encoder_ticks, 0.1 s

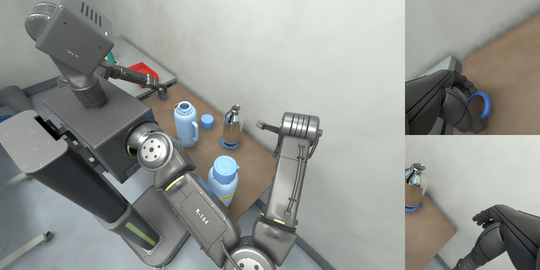R joints -62 71 90 126 87 -81 17, 359 -442 400, 0 0 -100, 100 0 0, 81, tips 13 -10 103, 18 89 104, 3 90 105, -11 90 102, -24 88 86. L joints 67 52 -108 64 47 -24 67, 587 421 27, 0 0 -100, -97 -26 0, 47, tips 13 -9 105, 20 -69 105, 5 -69 105, -8 -34 54, -18 -33 49. Torso joints 739. Base. Camera -64 -447 872, 49 38 -78, 61 -79 0
1339,2852,3070,3481,3041,1128,2240,81,13,-10,103,18,89,104,3,90,105,-11,90,102,-24,88,86,2805,2638,821,2779,2578,1773,2805,47,13,-9,105,20,-69,105,5,-69,105,-8,-34,54,-18,-33,49,739,0,0,2048

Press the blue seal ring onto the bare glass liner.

1339,2851,3070,3481,3041,1128,2239,81,13,-10,103,18,89,104,3,90,105,-11,90,102,-24,88,86,2874,2700,835,2927,2577,1679,2787,46,13,-10,105,20,-68,105,5,-68,105,-8,-34,54,-17,-33,49,739,0,0,2048
